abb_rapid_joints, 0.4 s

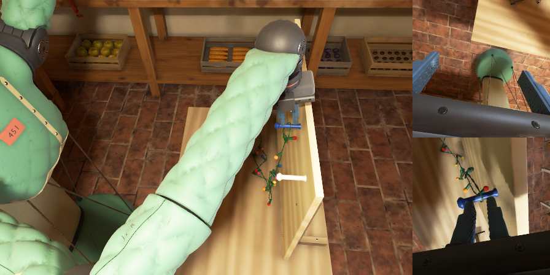R joints 104 25 -88 90 -90 92 -26, 858 -3 1221, 22 1 -97, 97 1 22, 17. L joints -19 133 37 107 131 -87 37, 656 344 1376, 0 0 -100, 0 -100 0, 110. Torso joints 684. Camera 745 -472 1777, -10 59 -80, 99 10 -6
T_ROB_R: MoveAbsJ [103.7,25.4,-87.8,89.8,-89.6,91.8,-26.0], vmax, fine, tool0;
T_ROB_R: g_MoveTo 16.9;
T_ROB_L: MoveAbsJ [-19.2,133.4,36.7,106.6,131.3,-87.1,37.1], vmax, fine, tool0;
T_ROB_L: g_MoveTo 110.0;
Set_torso [683.5];

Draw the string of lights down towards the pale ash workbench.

T_ROB_R: MoveAbsJ [106.2,28.8,-87.2,100.9,-93.1,91.2,-18.2], vmax, fine, tool0;
T_ROB_R: g_MoveTo 26.1;
T_ROB_L: MoveAbsJ [-19.2,133.4,36.7,106.7,131.3,-87.1,37.1], vmax, fine, tool0;
